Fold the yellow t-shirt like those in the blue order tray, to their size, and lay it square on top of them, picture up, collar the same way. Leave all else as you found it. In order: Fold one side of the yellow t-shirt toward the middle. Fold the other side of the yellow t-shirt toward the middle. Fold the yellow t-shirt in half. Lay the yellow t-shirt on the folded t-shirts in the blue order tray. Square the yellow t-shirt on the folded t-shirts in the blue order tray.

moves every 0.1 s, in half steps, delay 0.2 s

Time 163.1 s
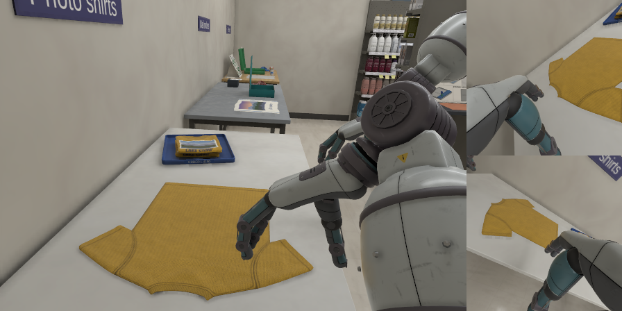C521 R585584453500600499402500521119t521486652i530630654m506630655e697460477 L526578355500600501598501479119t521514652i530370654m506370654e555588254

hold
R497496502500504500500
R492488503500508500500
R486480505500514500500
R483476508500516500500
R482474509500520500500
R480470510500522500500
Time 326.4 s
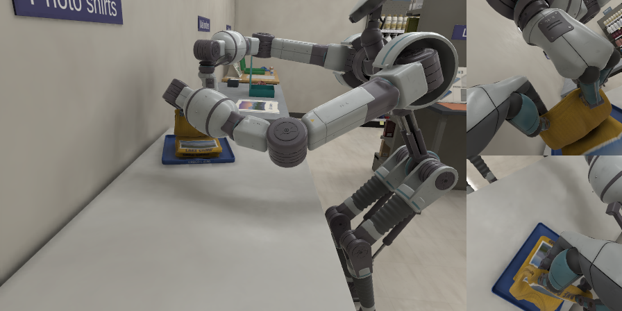C521 R478578589489580559514560422002t520540654i530562655m506563655e535510670 L447576585489579560514561422003t519457653i525434654m506434655e542572467

R504526479 L504526479
R504526482e492504486 L503526480503500500500
R502516489 L502518486m501511494
hold
hold
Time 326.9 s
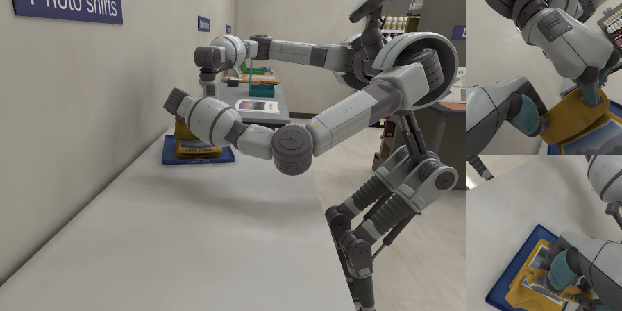C521 R479583584489579561514561422002t520540654i530562655m506563655e533512666 L448582580489578561514562423003t519457653i525434654m506434655e546577464

hold
hold
hold
hold
hold
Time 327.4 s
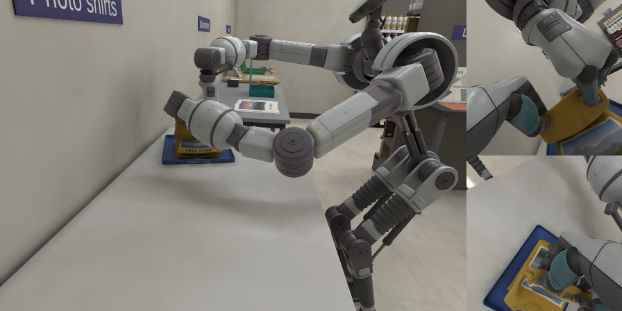C521 R479583584489579560514561422002t520540654i530562655m506563655e533512666 L448582580489578561514562423003t519457653i525434654m506434655e546577464

R503508490 L501508492
R505518484 L502516483497500500500
R506524478 L503522478
R504520479 L503518478e508502487
R503520480 L504520479e509504486
R504520482498500501500 L504518479
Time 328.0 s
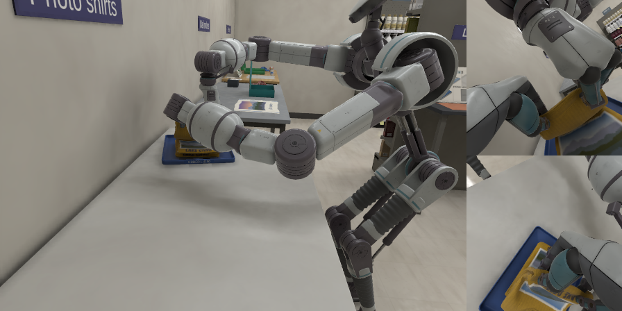C521 R480587580489579560514561422002t520540654i530562655m506563655e532514663 L449586577489579560514561422003t519457653i525434654m506434655e547578462

R505522481 L505522481497502500500
R504518482 L504518482
R504518482 L502518483
R503518485 L502520483
R503518485497500500500 L502518483499500498500
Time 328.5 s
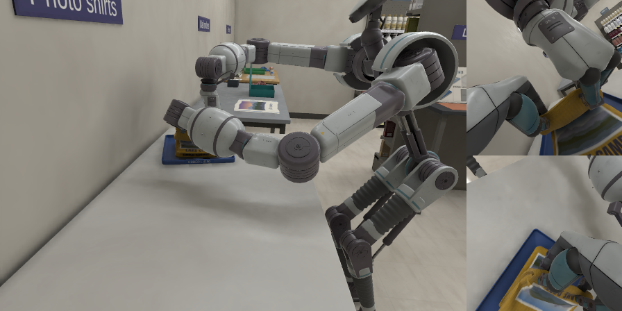C521 R480593575489579560514561422002t520540654i530562655m506563655e530517660 L450591571490580559514560421003t519457653i525434654m506434655e549580459

R503518485 L503516485497500500500
R503518485 L503516485
R503518485 L503518485497500500500
R503516485497500500500e497504492 L503518485
R503516488 L503518485
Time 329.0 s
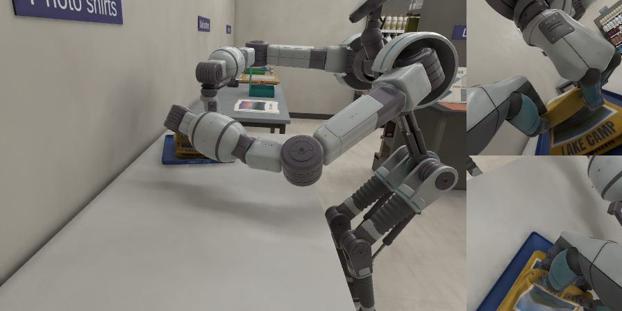C521 R481597571489580559514560421002t520540654i530562655m506563655e529520658 L451595567490581558514559420003t519457653i525434654m506434655e551581457

R503516488 L503518488497500500500
R503518488497500500500 L502516489
R503516488 L502514489
R503514490497500500500 L502514489
R502510493 L502508493499500498500
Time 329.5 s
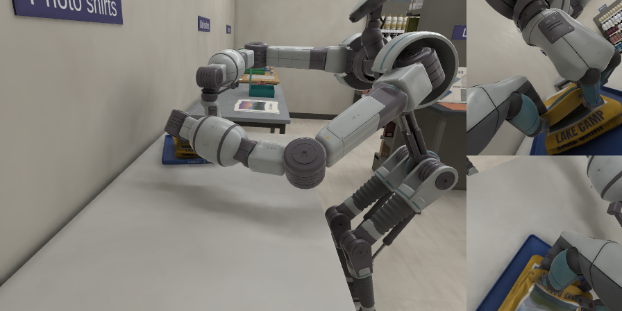C521 R482601568490581557514558420002t520540654i530562655m506563655e528522656 L451599565490582557514558419003t519457653i525434654m506434655e553582456

L500504497
hold
hold
hold
hold
R500502497 L502502499
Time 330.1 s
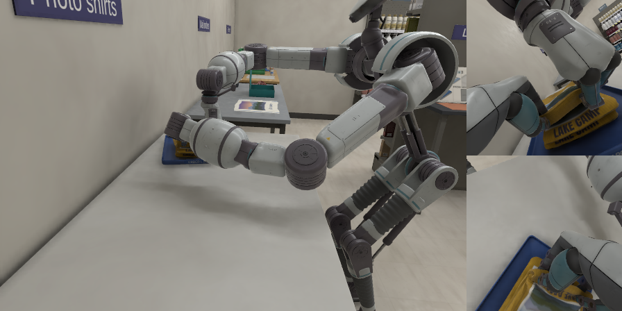C521 R482602567490582557514557419002t520540654i530562655m506563655e528522656 L452601564491582556515557419003t519457653i525434654m506434655e553583455

R504504495 L502502496
R506506491 L505504494
R506506491 L505506494
R506508491 L505508494500500503500
R506508491 L505508494e504500489
R506508491 L505506494
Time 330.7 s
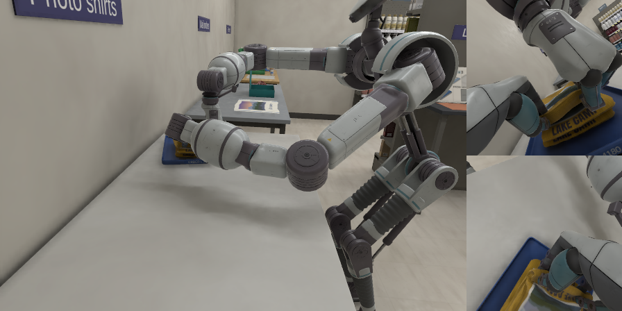C521 R483604565490582557514557419002t520540654i530562655m506563655e527523655 L453602562490582556514557419003t519457653i525434654m506434655e554584454

R504506492
L502502499
R502502499
hold
hold
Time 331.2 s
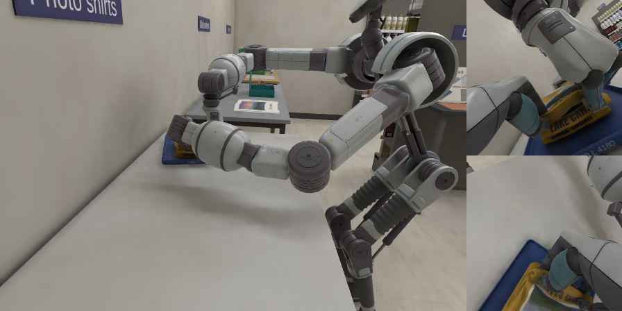C521 R484605564490582557514558419002t520540654i530562655m506563655e527524654 L453603562489582556514557419003t519457653i525434654m506434655e555584453

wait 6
R500498497492500499500 L502500496493498498500
R501498494483500498500t504528490i499485493m500494496e510506523 L502498493485498497500t505474491i504517493m500507496
R501498494479500496500t503511496i500503499m500507499 L501496492479500496500t504491497i504501498m500494498
R502496493479500496500t502494499i500518501m500516500 L501498492479500496500t502508500i503484501m500487499
R502498493479500496500t502489500i499520501m501513499 L502500489481500495500t501512500i500483501m501487499
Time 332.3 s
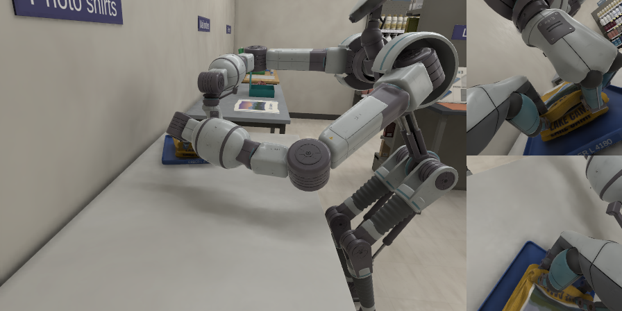C521 R484605563491587549515550415003t520541653i530564655m505566655e529525657 L454602561491587549515550415004t520457653i529434655m505432655e553579451

R501498492482500496500t501486501i499521500m500518500 L502498489482500496500t501515501i500481500m500483501
R501498492483500498500i500511499m500511500 L503496490482500496500t501509500i500490499m500490500
R501498492483500498500t500497500i500503498m500506500 L503496490485500497500t500503500i500497499m500495500
R501496492483500498500i500499499 L502498489485500497500
R501498492485500497500t500501500m500499500 L502498489485500497500t500499500
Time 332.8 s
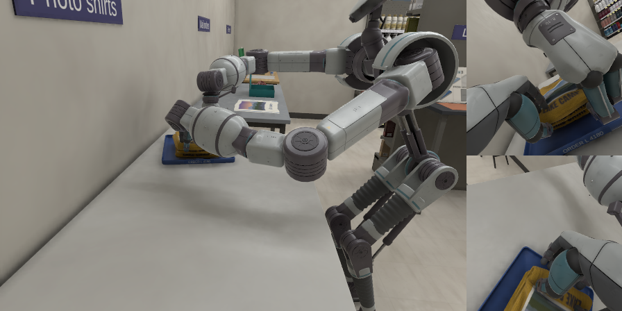C521 R485604560494593535516535408037t521529653i530587655m506587654e531530663 L454603557494593535517536408037t522471653i529413654m506413654e550572449

R501498492486500498500 L502498489485500497500
R501498492488500497500 L502498489488500497500
R503500490488500497500 L502498489489500498500
R502498489488500497500 L502500489489500498500
R502498489489500498500 L500498487489500498500e491476494
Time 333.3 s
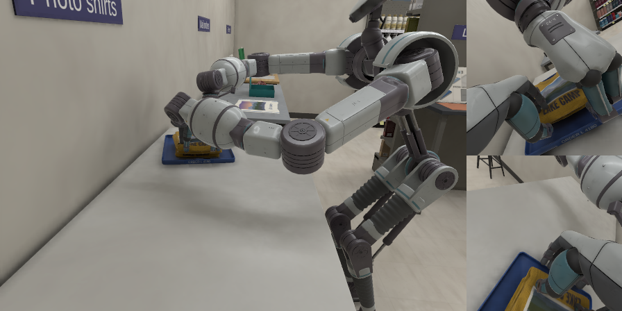C521 R485604557496597522517523404036t521530653i530586654m506586654e533534666 L455602554496597523518523404035t521470653i529414654m506414654e548566449

R502498489489500498500e502506503 L503498488490500497500
R504500489492498499500 L503498488490500497500
R502498489492500499500 L503498488492500499500
R503500488492500499500 L503500488492500499500
R502498489492500499500 L502500486493500498500
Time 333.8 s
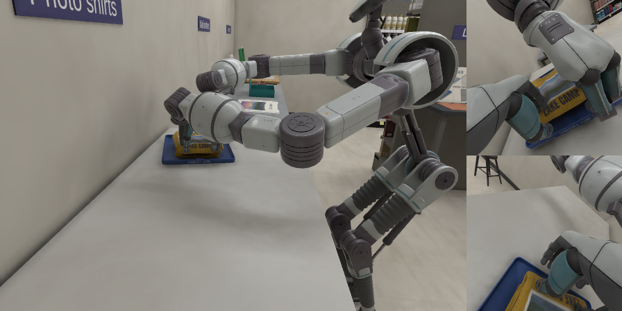C521 R486603554497599514517514403036t521530653i530586654m506586654e534536667 L456602550497599515518515403035t521470653i529414654m506414654e546561447

R502496486494500499500 L502496486493500498500
R503496488496500498500 L502494486
R503492488496500498500 L503490488497500500500
R503488490 L503486488497500500500
R503480490497500500500 L504480489
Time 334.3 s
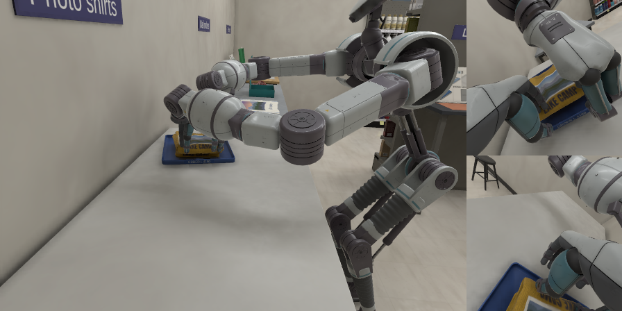C521 R486602551499599510518510402036t521530653i530586654m506586654e535538667 L456601547498599511518511402035t521470653i529414654m506414654e546559446

R504474489 L504474489497500500500
R504466489 L504468489
R504466492e496480498 L503466490
R502476496e497484500 L504476495
Re500492503 L502490499
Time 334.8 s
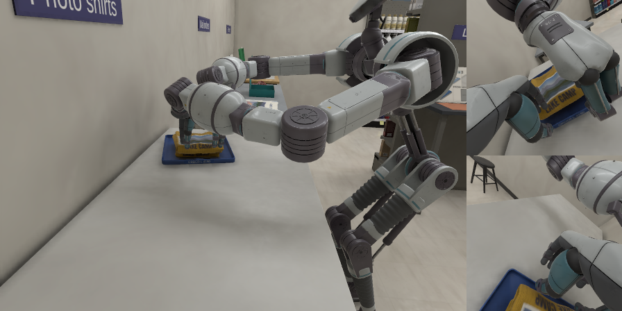C521 R487595548499600509517509402036t521530653i530586654m506586654e534535666 L457594544498600509518509402035t521470653i529414654m506414654e547556444

hold
hold
hold
R500508487 L503508490500502500500
R502516476498500501500 L504516482e507500490
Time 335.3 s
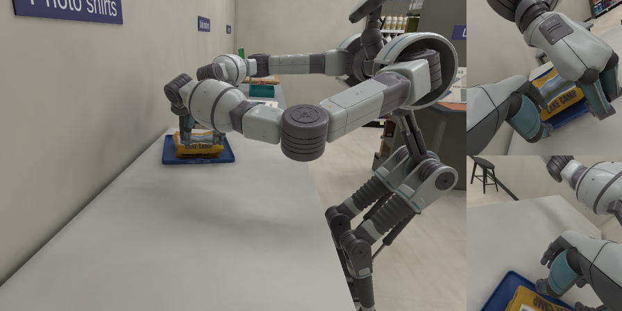C521 R487595548499600509517509402036t521530653i530586654m506586654e534534666 L457593544498600509518509402035t521470653i529414654m506414654e546556443

R502524473 L503522478
R500524480 L501522482
R499530488 L502528489
R498532494 L499532496
R498538497 L500538497
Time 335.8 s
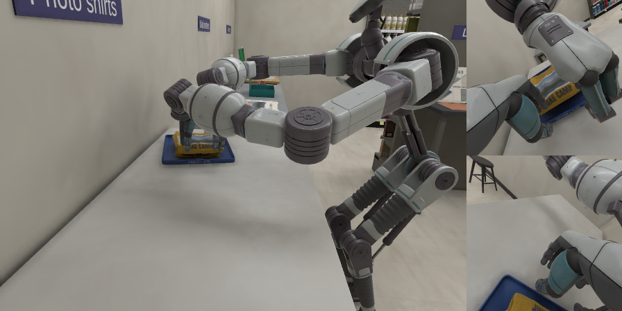C521 R488600543498600508517508402036t521530653i530586654m506586654e532537663 L458598540499600509518509402035t521470653i529414654m506414654e549557441

R498538497e500512497 L502538499
R500534497 L502532499
R500524500 L500524500
R500516503 L500516503
R498508507 L499508506
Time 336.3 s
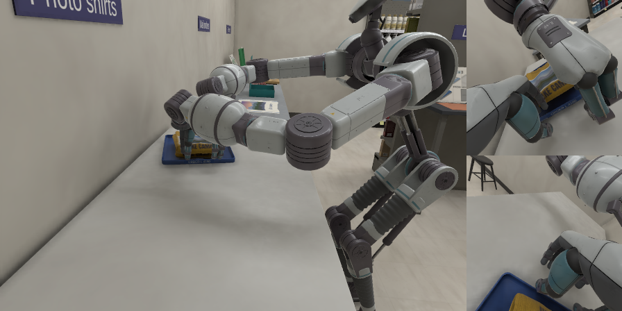C521 R487608542498600508517508402036t521530653i530586654m506586654e532541661 L458607539498600509517509402035t521470653i529414654m506414654e550562442

R498502507 L499502508
R499502508 L499502508
R499500508 L499500508
R499500508 L499500508
R499500508 L497498510
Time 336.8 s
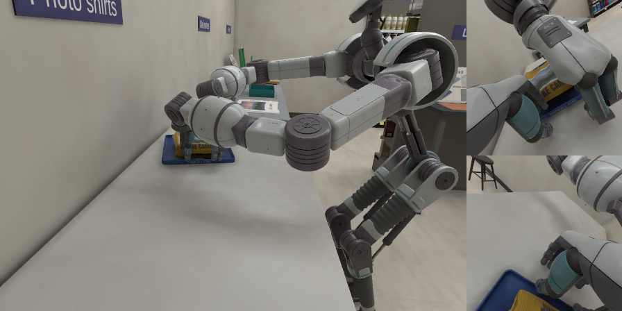C521 R487610544498600508517508402036t521530653i530586654m506586654e533541663 L458608541499600509518509402035t521470653i529414654m506414654e549562443

R499500508 L497500510
R497500510 L497500510
R497500510 L500500510
R498502511 L500500510
R498500511 L497500510
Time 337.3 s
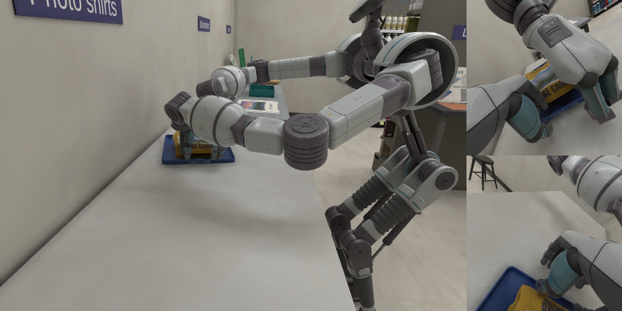C521 R486609547498600508517508402036t521530653i530586654m506586654e534542664 L457608544499600509517509402035t521470653i529414654m506414654e548562445

R498500511 L497500510m500500501e492492506
R498500511 L498500511
R498502511 L498500511
R498500511 L498502511
L498500507
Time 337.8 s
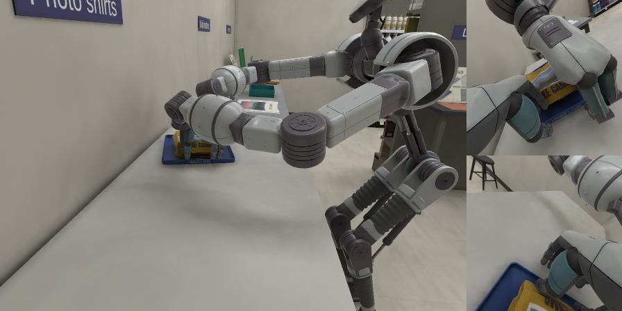C521 R486610549498600508517508402035t521530653i530586654m506586654e535542666 L457608546498600509517509402035t521470653i529414654m506415655e547562446

R500500503
hold
Lm499500500
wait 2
Lm500499500
hold
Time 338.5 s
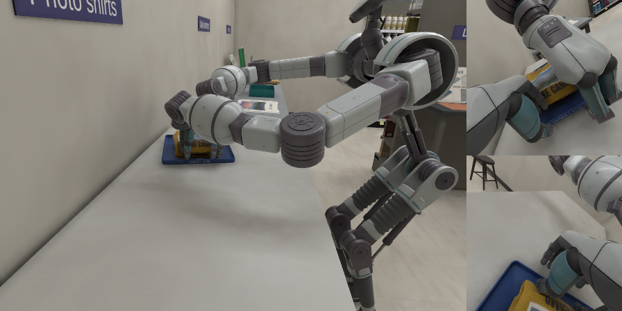C521 R486609550498600508517508402035t521530653i530586654m506586654e535542667 L457608547498600509517509402035t521470653i529414654m505414654e547562447

hold
hold
hold
hold
Lm501500500
hold
hold
hold
hold
Lm500499500
hold
hold
Lm499500500
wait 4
Rt500501500
Rt500501501
hold
hold
Rt500499499 L500500503
R500500503t500499499 L499500506m501499500
R498498507 L498498507
R497498510 L498498507
R497498510 L499498508
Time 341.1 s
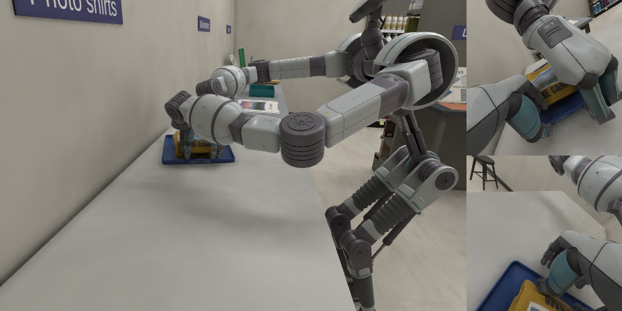C521 R486609551498600508517508402035t521531653i530586654m506586654e535542667 L456608548498600509517509402035t521470653i529414654m506414654e546562447

R499498508 L499498508
R499498508 L499498508
R499498506
hold
Lm499500501
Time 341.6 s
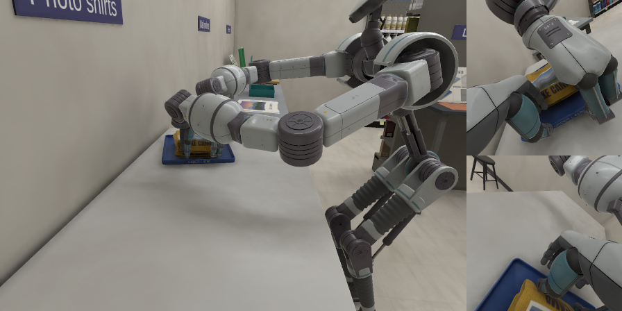C521 R485609553498600508517508402035t521531653i530586654m506586654e536542668 L456607550499600509517509402035t521470653i529414654m506414654e546561448

hold
Li501500501
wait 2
Rt500499501
hold
Lm500500499
Li500500499
R499500498 Li499500499
R502500489 L500498490m500499500
R505498476502500499500e489492483 L503496480
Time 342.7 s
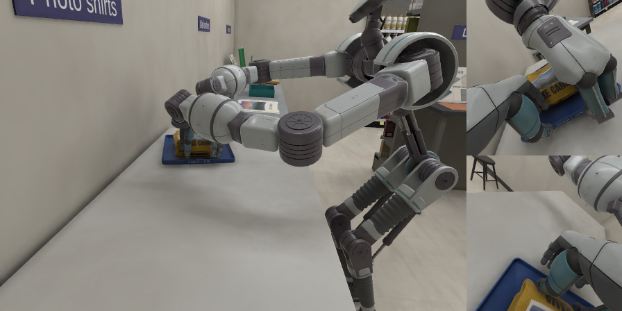C521 R485609553498600508517508402035t521530654i530586654m506586654e536541668 L456607550498600509517509402034t521470653i530415655m506415654e546561448

R507494472e487490480 L504494472499500498500
R505488474t500500499e489490483 L503492475
R506478485499504498500e495490494 L504480479
R507464492499508498500 L505464484497498500500
R510452497497512500500 L506452485497496500500
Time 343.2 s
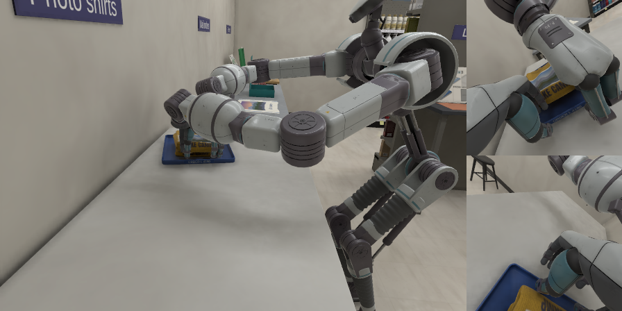C521 R487607547499600509517509402035t521530653i530586654m506586654e534540664 L457606544499600508517508402035t521470653i529415654m506414654e547560445

R516448498497516500500 L506450485497494500500
R512462499499512498500 L504466489
hold
R500500500
hold
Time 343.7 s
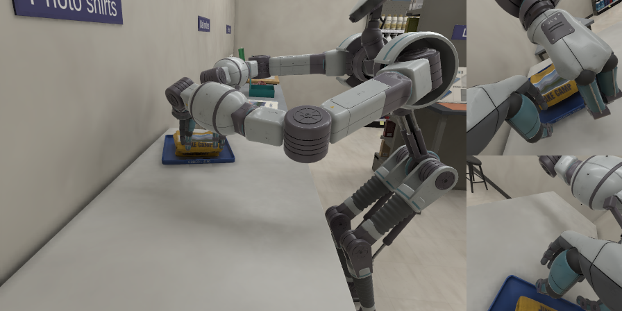C521 R489597546501600508508508401035t521530653i530586654m506586654e535535667 L458596541499600507521507402035t521470653i529415654m506414654e548556442

hold
hold
hold
L502498499
hold
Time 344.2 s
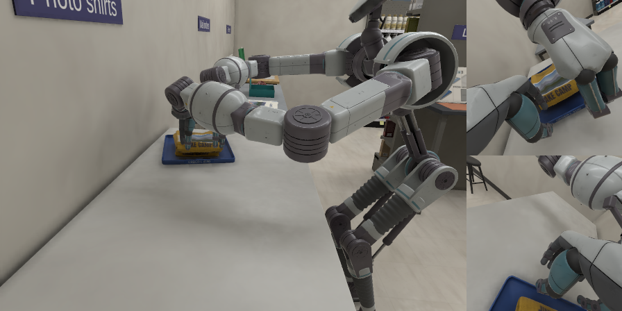C521 R489597547501600508508507401035t521530653i530586654m506586654e535535667 L458596541499600507521507402035t521470653i529415654m506414654e548556442

hold
hold
R506484505498510501500t500498500i500502500m500502500 L503488498499496498500t500502500i500497500m500498500
R514468512497520500500t500494500i500506500m500506500e513478528 L505476494499494498500t500506500i500494500m500494500
R519458521497526500500t500491500i500509500m500509500e520468540 L507466490497492500500t500509500i500491500m500491500
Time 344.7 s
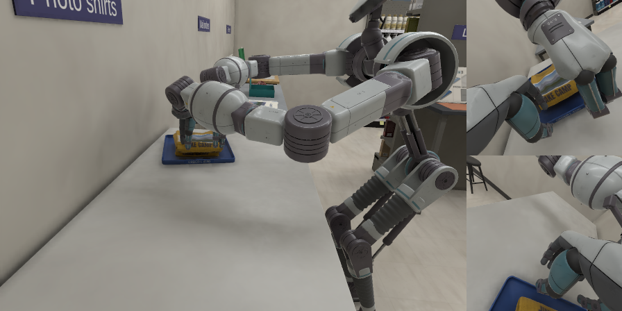C521 R489596547501600507506507400036t521530653i530586654m506586654e535535668 L458595541499600506521506403035t521470653i529414654m506414654e548556441

R521460527499528498500t500489500i500511500m500511500 L509468488497492500500t500511500i500490500m500489500
R519464535500530497500t500489500i500511500m500511500 L506470488497492500500t500511500i500489500m500489500e504476482
R519466541500532497500t500488500i500511500m500511500 L506470488497492500500t500512500i500489500m500489500
R518466547500534497500t500488500i500511500m500511500 L506470488497492500500t500512500i500488500m500489500
R520466550502536499500t500488500i500511500m500511500 L507472490497492500500t500512500i500489500m500489500
